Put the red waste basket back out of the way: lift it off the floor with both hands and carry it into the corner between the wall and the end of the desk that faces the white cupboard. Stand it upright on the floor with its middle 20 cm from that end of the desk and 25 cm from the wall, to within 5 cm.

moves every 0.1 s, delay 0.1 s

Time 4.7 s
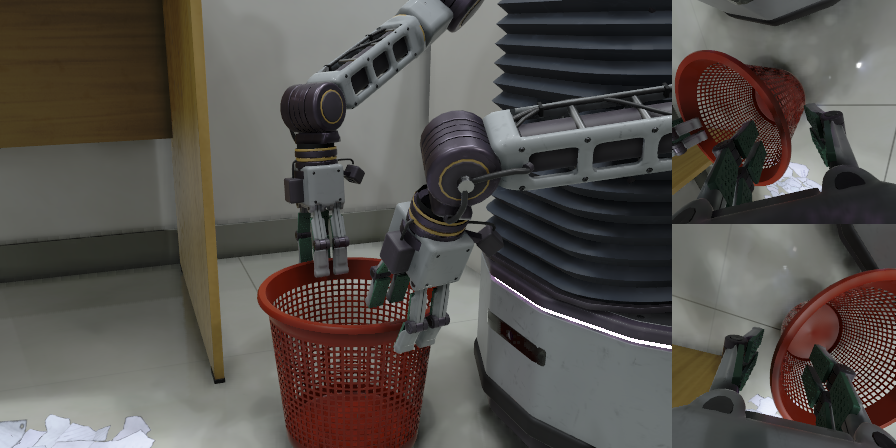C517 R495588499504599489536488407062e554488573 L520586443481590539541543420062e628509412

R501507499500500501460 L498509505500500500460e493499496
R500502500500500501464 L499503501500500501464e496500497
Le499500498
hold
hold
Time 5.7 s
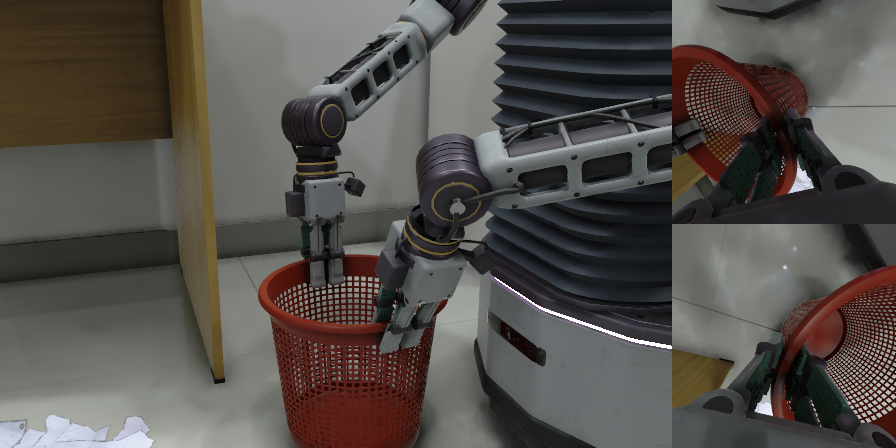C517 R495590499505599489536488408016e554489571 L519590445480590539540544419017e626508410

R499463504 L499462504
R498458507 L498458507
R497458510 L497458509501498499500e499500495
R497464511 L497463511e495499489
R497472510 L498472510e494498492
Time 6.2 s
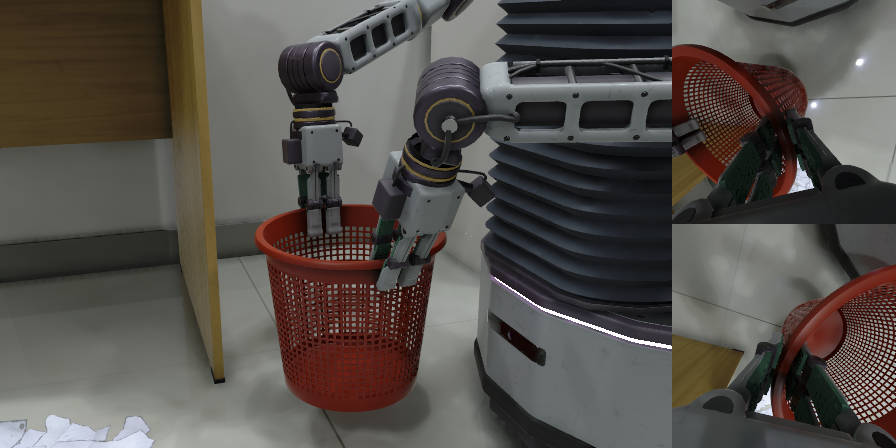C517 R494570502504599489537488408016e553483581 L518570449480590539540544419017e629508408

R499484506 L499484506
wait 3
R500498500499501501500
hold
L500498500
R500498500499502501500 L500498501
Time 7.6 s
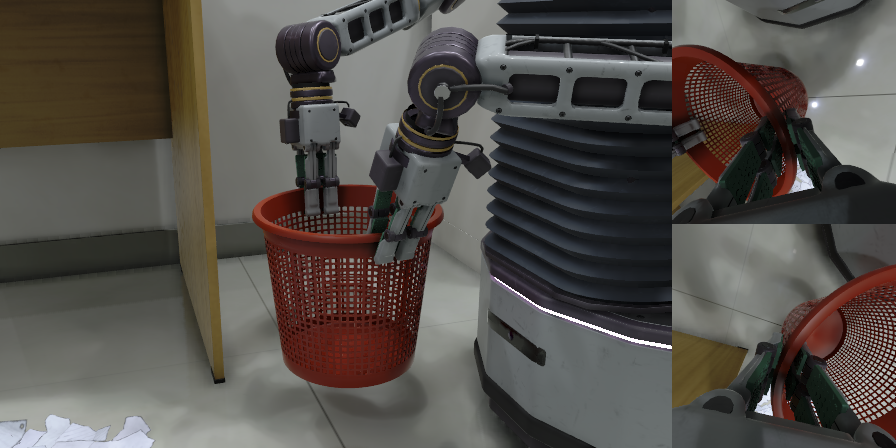C517 R494565505505599489537488408016e553480585 L518564451480590539540544419017e627508406

L500498500e492496477
Le490494476
Le490493477
Le489492477
Le489492478
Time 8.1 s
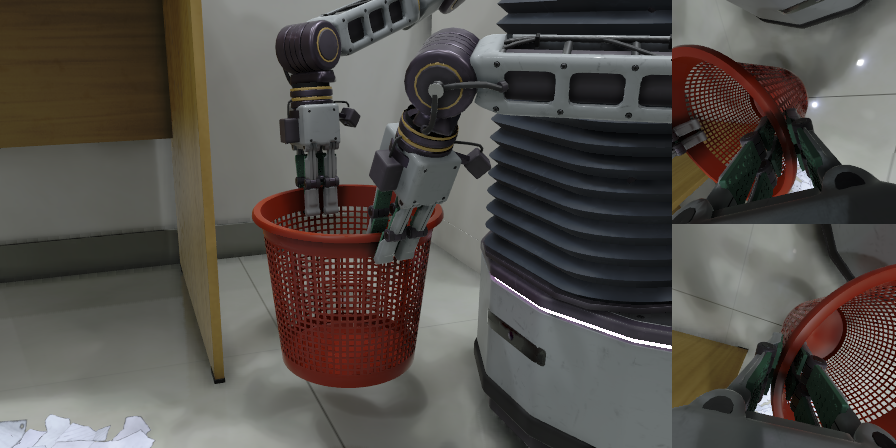C517 R494565505505599489537488408016e553480585 L518564451480590539540544419017e624505394

Le488491479
L500498501e488490480
Le487490481
Le487489482
Le487488483
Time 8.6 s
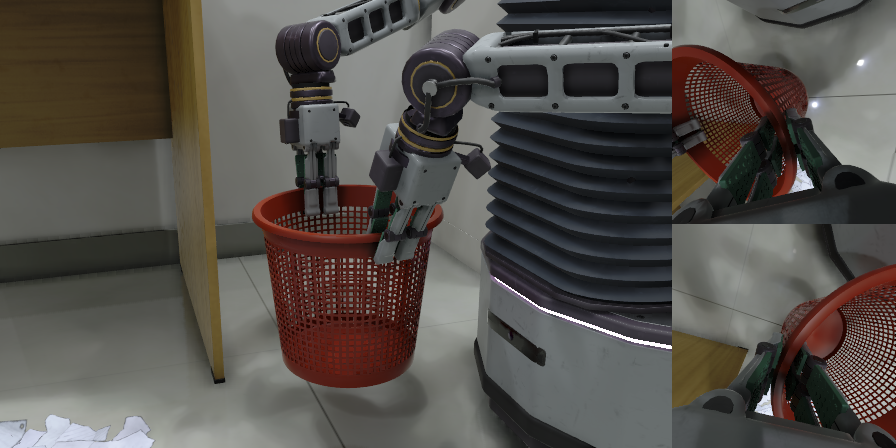C517 R494565505505599489537488408016e553480585 L518565451480590539540544419017e618500382

Le486488484
Le486488484
Le486487486
Le486486487
Le485486488
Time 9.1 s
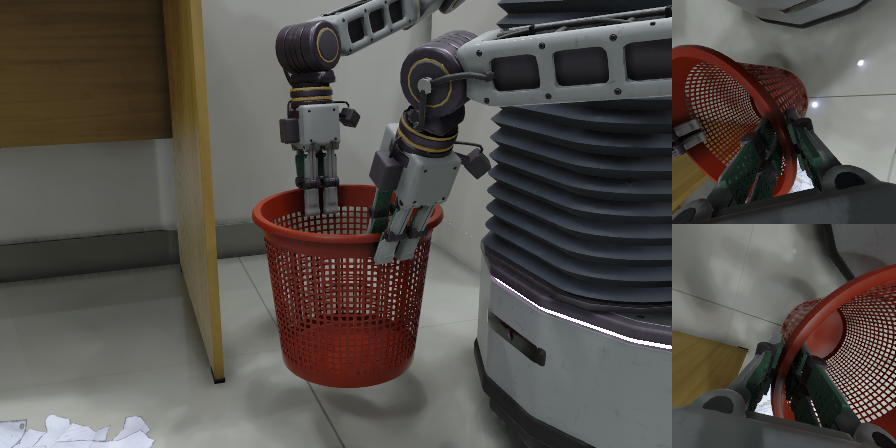C517 R494565505505599489537488408016e553480585 L518565451480590539540544419017e610493372

L500498501e485486489
Le485486490
Le485486490
Le485485491
Le485484493
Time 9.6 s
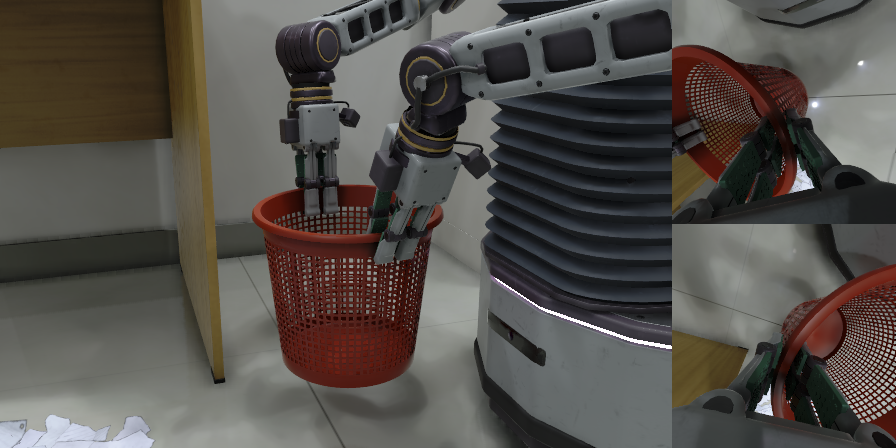C517 R494565505505599489537488408016e553480585 L518565451480590539540544419017e603485365

Le485484494
L500498501e485485494
Le484485495
Le484484496
Le484483497
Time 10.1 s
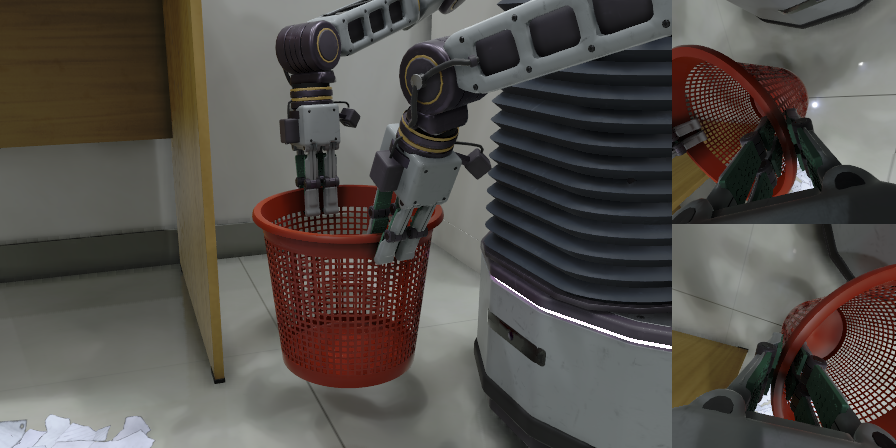C517 R494565505505599489537488408016e553480585 L518565451480590539540544419017e595476361

Le484483499
Le484483500
Le484483500
L500498502e484484501
Le484483502
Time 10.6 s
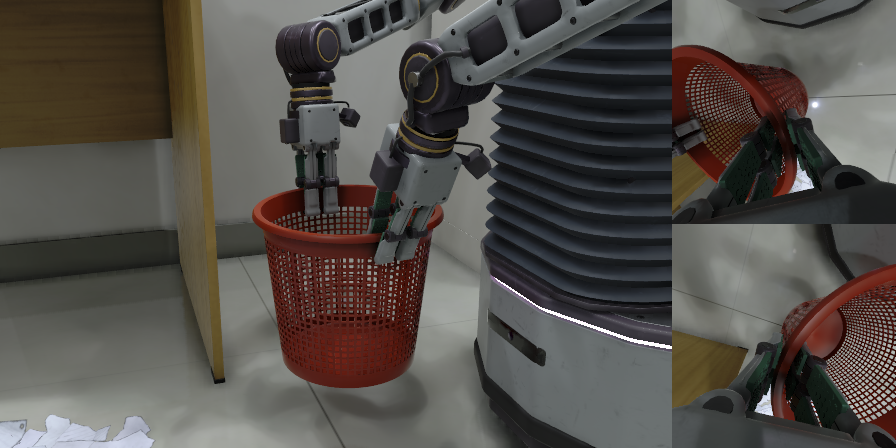C517 R494565505505599489537488408016e553480585 L518565451480590539540544419017e586466360

Le484482503
L500497502501499499500e484482504
Le484482505
L500498502e484481506
R501498499 L500498503e484483508
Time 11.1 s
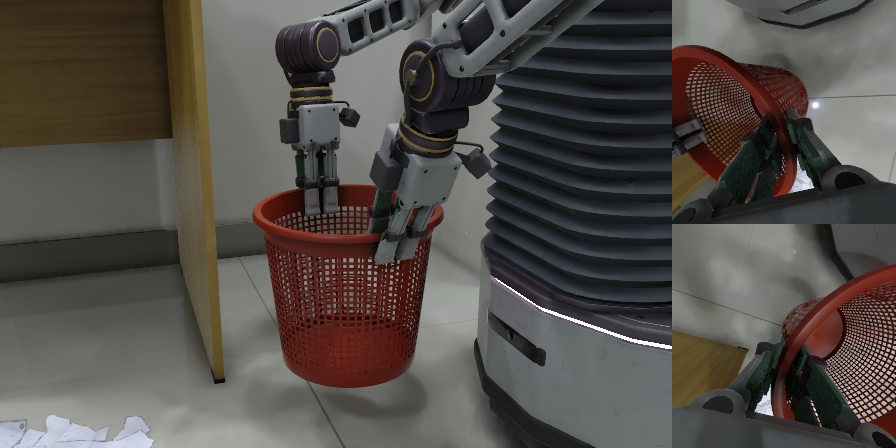C517 R494565505505599489537488408016e553480585 L518565451480590539540544420017e578456361

R501497507 L501497510e487491510
R501496517 L501495520e490500512
R502495529 L502494532e490507517
R503495538 L503495540e489510522
R503497544 L503497546e488513528
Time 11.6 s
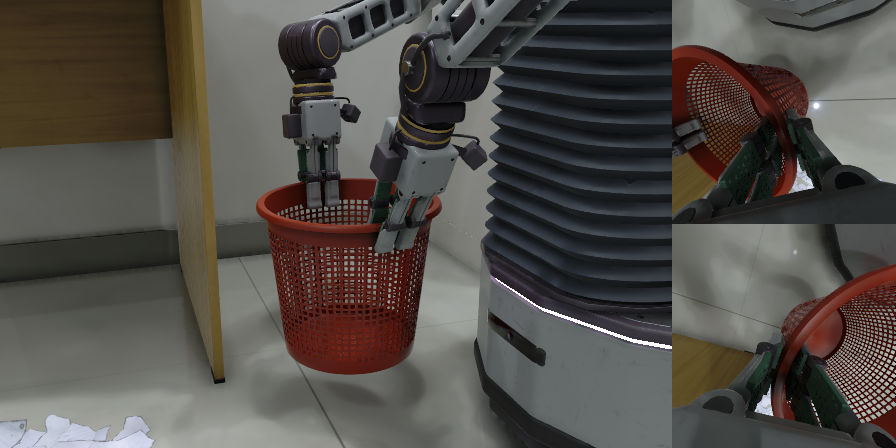C517 R495564515505599488537487408016e555477591 L518564461480590539540544419017e571452366

R503499547 L503499549e489516531
R503502548 L503501549e489516534
R503504547 L503504549e490516536
R503508547 L503508548e493518539
R503511546 L503511547e496520541
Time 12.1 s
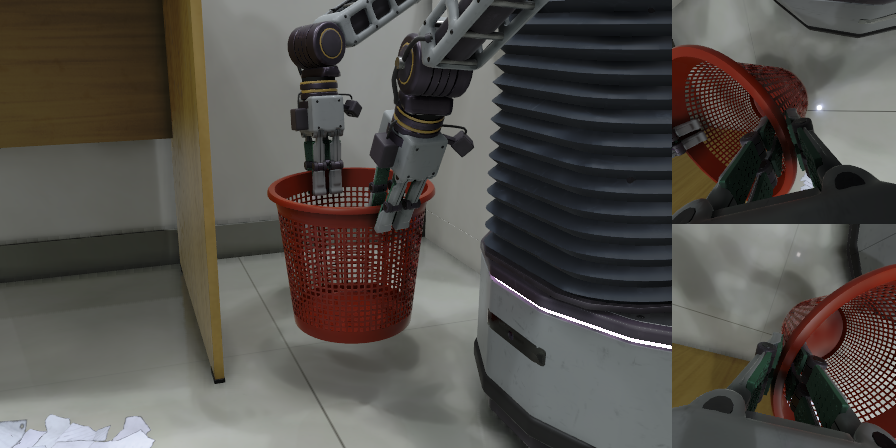C517 R496566541505599488537487408016e561465604 L520566487481590539541543420017e565459384

R504516545 L503515546e499520543
R504521543 L503520543e502521544
R503526538 L503525539
R503531533501502501500 L503530534
R503532525 L502531525
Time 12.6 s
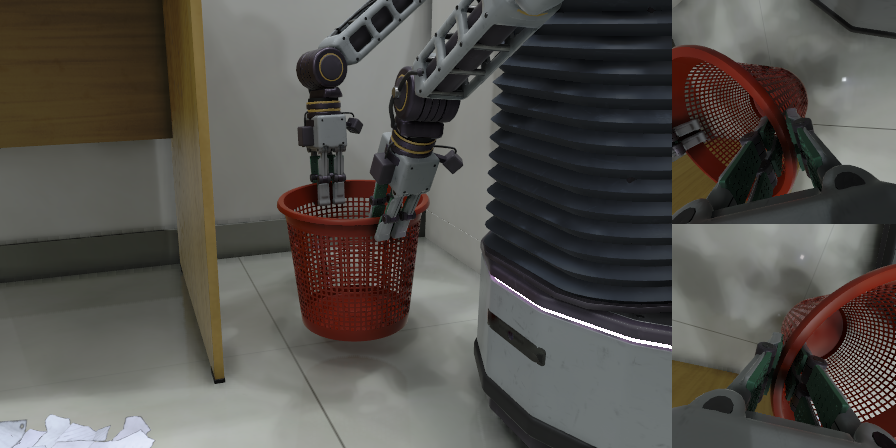C517 R497578564505599488537487408016e565460609 L521578510481590539541543419017e565470407

R503530516 L502529517e511514536
R502523508 L502523509e506505529
R501516503 L501515504e502500521
R501509501 L500508501e500499514
R501504500501501500510 L500503501500499500531e500499509
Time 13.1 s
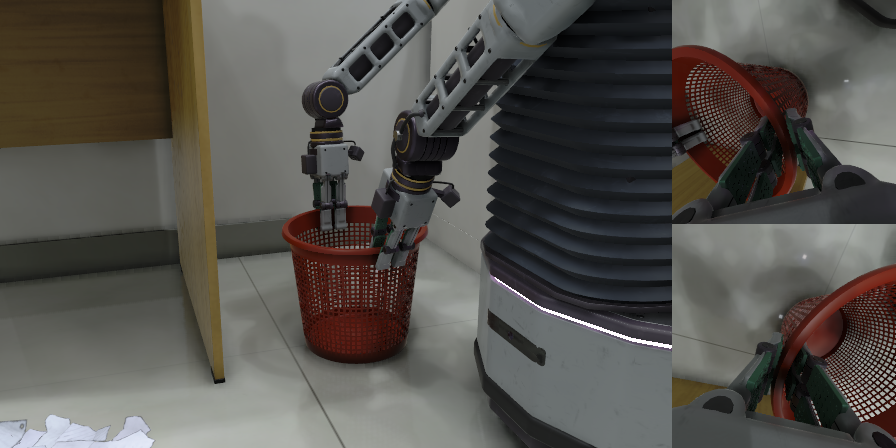C517 R498592570504599487537487408016e566468605 L522591517481590540540544420017e569476424

R501503499502501499504 L499503499e501500506
hold
L501499499
R501497500
hold
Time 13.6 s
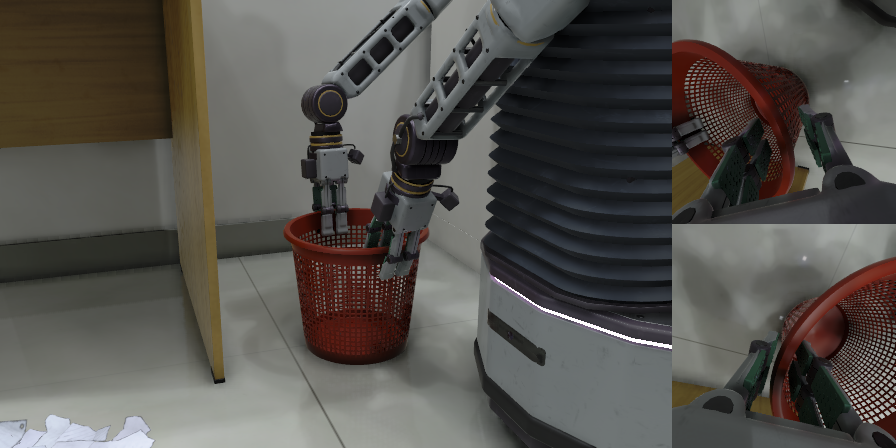C517 R498593570505599489536488408026e566470603 L521592517480590539541544420048e569475427

hold
hold
R500498501 L501498499500500500524
R498498506500501500500 L502490497e498499491
R496498513500502501500 L504480494e495497479
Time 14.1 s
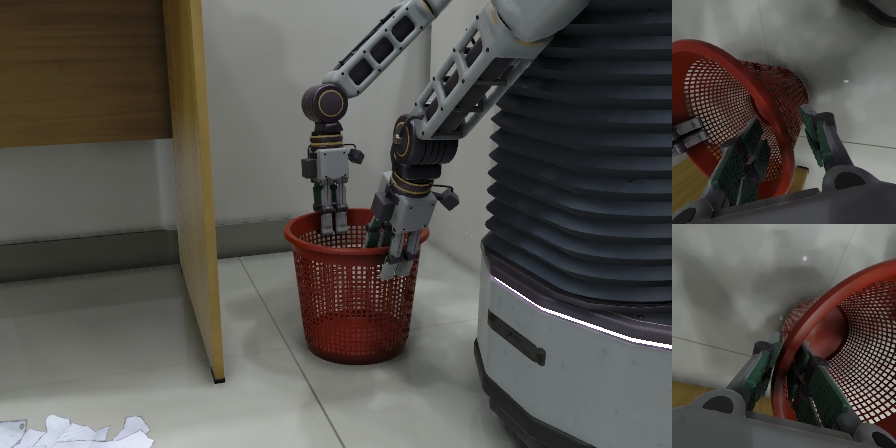C517 R498593571505599489536488408020e566469603 L522592517481590539541544420056e569475426

R494498522500504501500 L505471491e495496468
R494498531500507500500 L506465487e495494463
R494498540500510500500 L508463484
R493498547501513500500 L510464482
R494498549501516500500 L510469481500500500500
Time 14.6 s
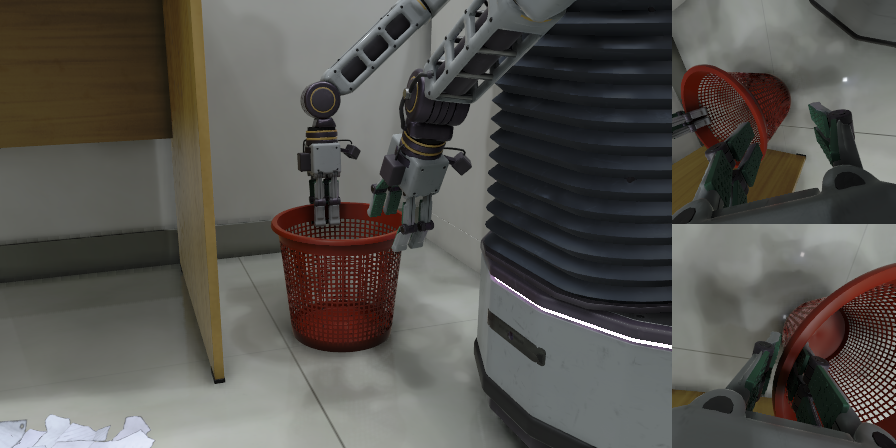C517 R494593587503599488524487404020e566468604 L525575510480590539541544420072e566471408

R496498547500517501500 L510474481e496486473
R498498543500517501500 L509480484e497488479
R499498540501517500500 L507487488e499492485
R500498537501517500500 L505493493e500496492
R501498535501517500500
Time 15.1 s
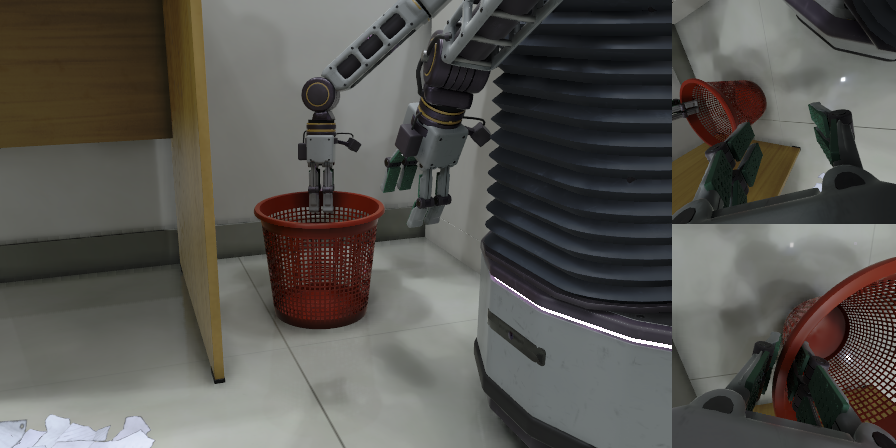C517 R492593611499599487492487401020e567469604 L529564502480590539541544420072e564465394

R501498532501517500500
R501498530501517500500
R501498528500517500500
R502498526500516500500
R502498521501515500500
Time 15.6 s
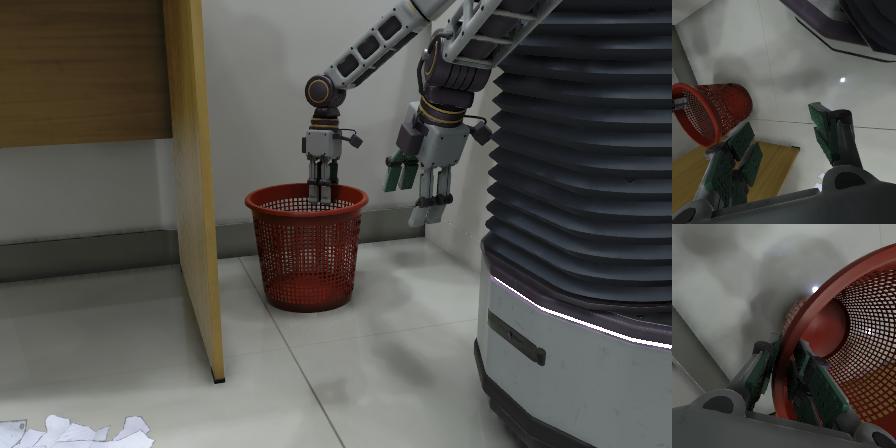C517 R492593628496599488460487409020e565471601 L530564501480590539541544420072e564464393

R501498517501513501500
R501498511501509501500
R501498508501506500500
R500497504
hold
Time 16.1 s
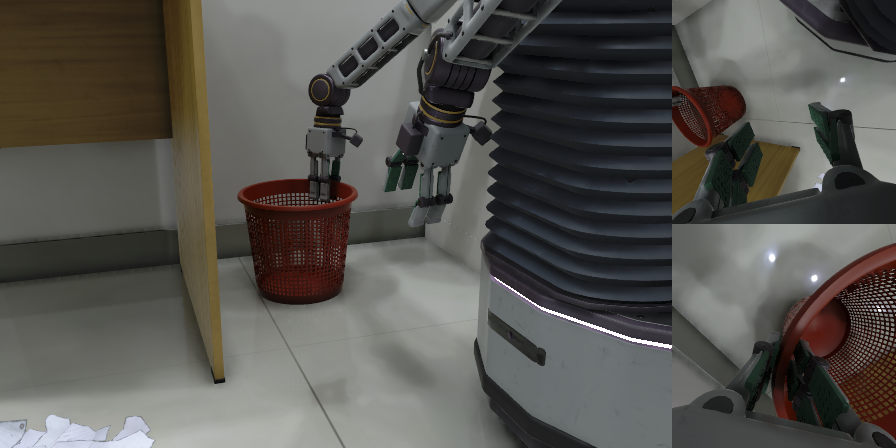C517 R492593636493599490444487418020e563473599 L530564501480590539541544420072e564464393

hold
R501497500500501500500
hold
L501499499
R500497499501500500500
hold
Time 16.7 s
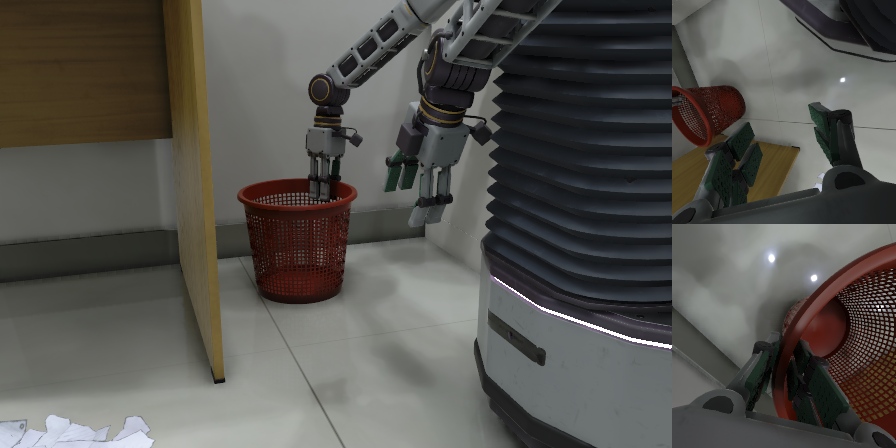C517 R492593636493599489444487418020e562473598 L530564501480590539541544420072e564464393

hold
R501498500500500500526
hold
R501497499
hold
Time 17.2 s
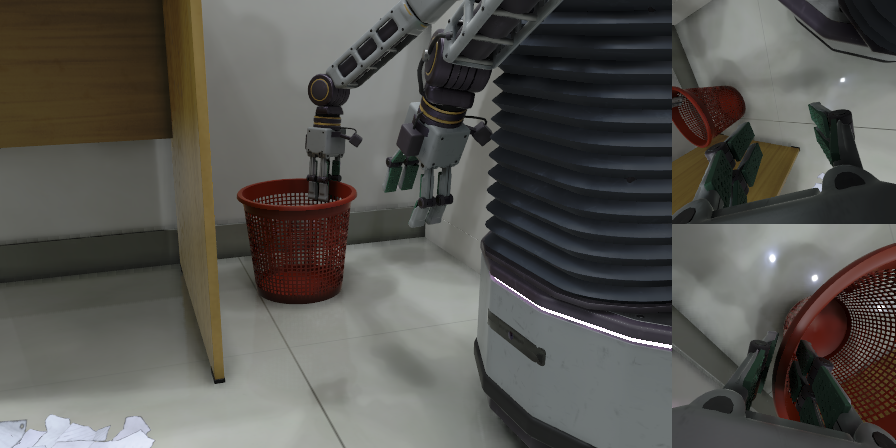C517 R492593636493599490444488418035e562473598 L530564501480590539541544420072e564464393

R501497499500500500521
R501489501
R501478502
R496469504e509476521
R486464503
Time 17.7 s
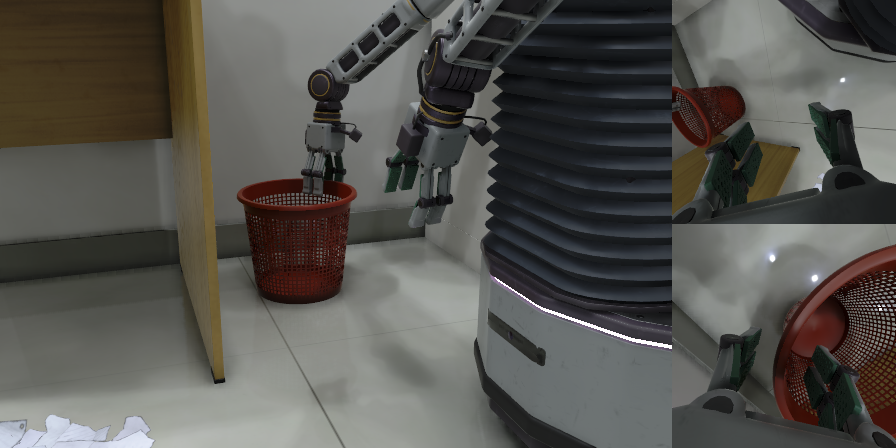C517 R492589637494599490444488418068e565470603 L530564501481590539541544420072e564465393

R473463502
R463466501
R465472500e475508481
R471478499e476510478
R475483500e472505475
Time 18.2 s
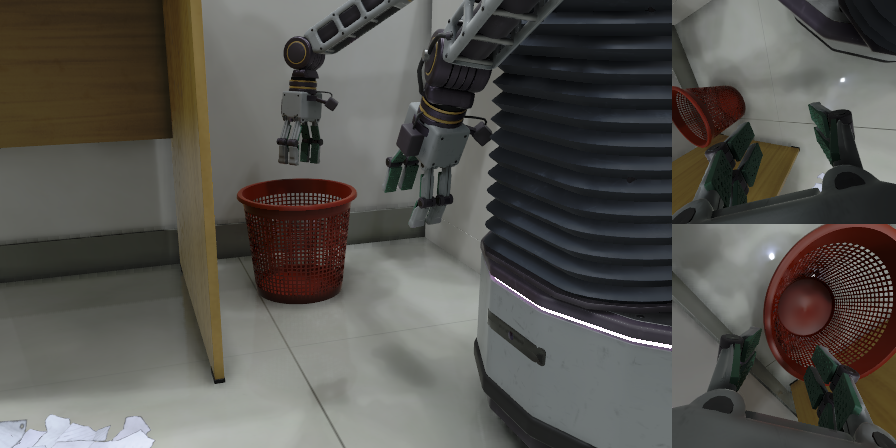C517 R477572638493599490444488418068e559464603 L530564501481590539541544420072e564465393

R482487499e476502480
hold
hold
hold
hold
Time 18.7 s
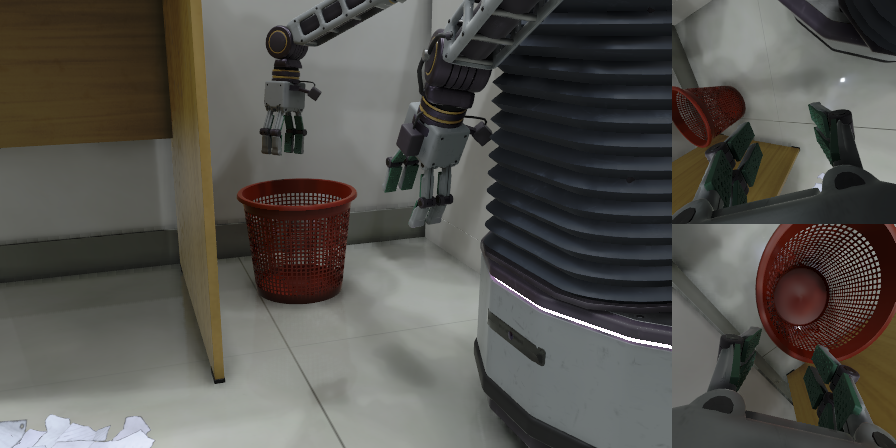C517 R470567639494599490444488418068e551465597 L530564501480590539541544420072e564465393

R501497499
hold
hold
hold
hold
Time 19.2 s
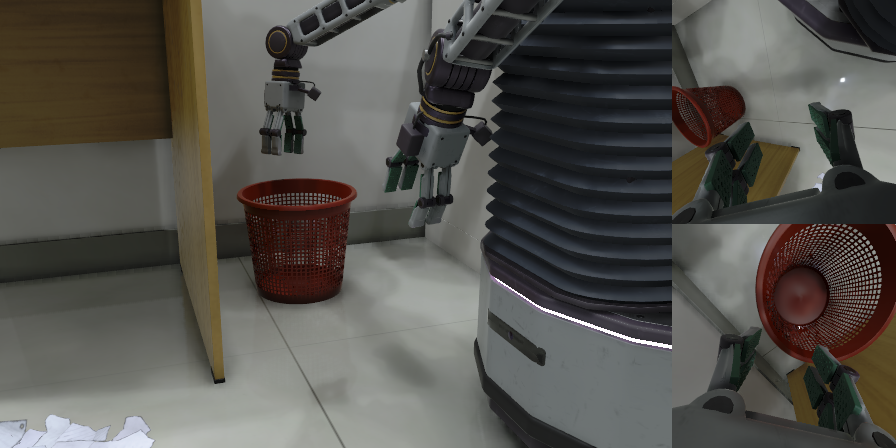C517 R470567639493599490444488418068e551465597 L530564501480590539541544420072e564465393

hold
hold
hold
hold
hold
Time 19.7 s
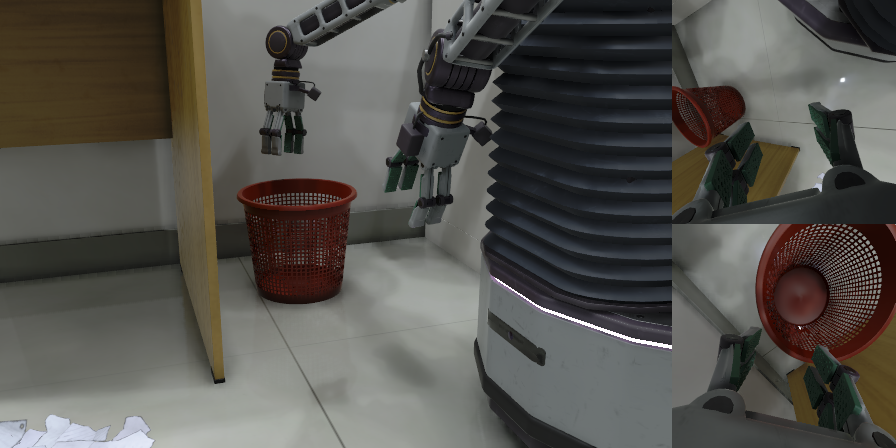C517 R470567638493599490444488418068e551465597 L530564501480590539541544420072e564465393

done
